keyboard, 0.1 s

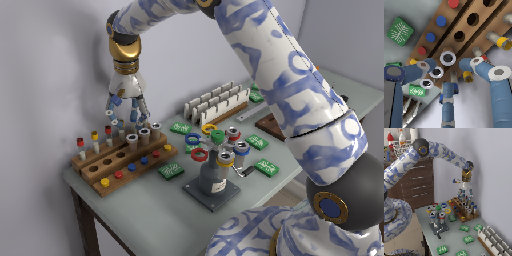R -136 522 749, 1 100 0, -78 1 62, 39, tips 0 -28 147, 24 13 147, -24 14 147. Base. Camera 653, 3 58 81, 100 -5 0

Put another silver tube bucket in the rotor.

> x1
